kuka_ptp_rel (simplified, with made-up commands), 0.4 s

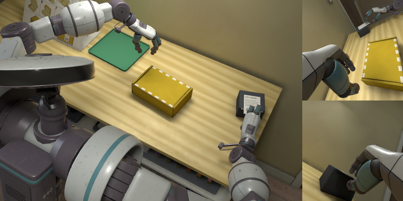R joints 40 59 -54 87 -86 -36 150, 786 -434 898, 86 8 -50, 50 4 86, 21, tips 21 37 154, 30 79 154, 6 79 155. L joints 83 40 -71 81 93 -57 -32, 806 137 1000, 1 -4 -100, -45 89 -4, 40, tips 21 -27 153, 30 -88 154, 5 -88 155. Torso joints 532. Base. Camera -307 -491 2206, 55 29 -78, 50 -87 3

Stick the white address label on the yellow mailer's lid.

R: GRIP(4.8)
R: SET_thumb({thumb_x 0.1, thumb_y 10.1, thumb_z 0.0})
R: SET_index({index_x 0.0, index_y -7.2, index_z -0.2})
R: SET_middle({middle_x 0.0, middle_y -9.3, middle_z -0.2})
